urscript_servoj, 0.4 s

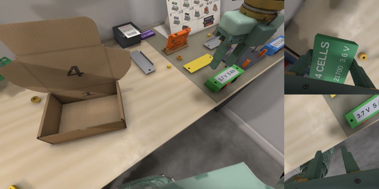R joints 153 65 -118 126 152 -113 93, 412 -290 183, -2 1 -100, 0 -100 -1, 40. L joints 120 47 -107 62 136 -108 7, 633 409 104, 0 0 -100, -66 -75 0, 76. Torso joints 187. Base. Camera 208 -16 407, 55 -12 -83, -22 -98 0
servoj([2.6780, 1.1388, -2.0661, 2.1915, 2.6560, -1.9722, 1.6272]) # right
rq_move(163) # right
servoj([2.0930, 0.8218, -1.8609, 1.0899, 2.3748, -1.8880, 0.1222]) # left
rq_move(79) # left
set_torso([0.187])
set_base([0.000, 0.000, 0.0000])

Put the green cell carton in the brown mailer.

servoj([2.6667, 1.1397, -2.0673, 2.1924, 2.6440, -1.9644, 1.6225]) # right
servoj([2.2687, 1.0602, -1.9466, 1.5835, 2.3839, -1.9068, 0.4635]) # left
rq_move(86) # left
set_torso([0.190])
set_base([0.000, 0.000, 0.0001])
